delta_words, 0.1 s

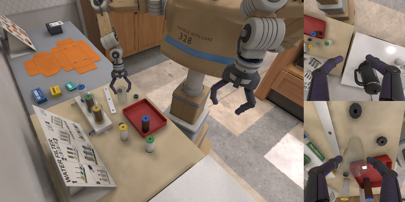R -154 797 838, 7 97 -25, 96 0 28, 57, tips 0 -37 146, 0 37 147. L 248 425 394, 0 100 0, 83 0 -56, 54, tips 0 35 146, 0 -35 147. Base. Camera 888, 3 72 69, 100 -4 0

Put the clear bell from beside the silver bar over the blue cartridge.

R down 2 tipaway 0 close 19t500517497i500475494 L right 0 open 1t500500500i500500500
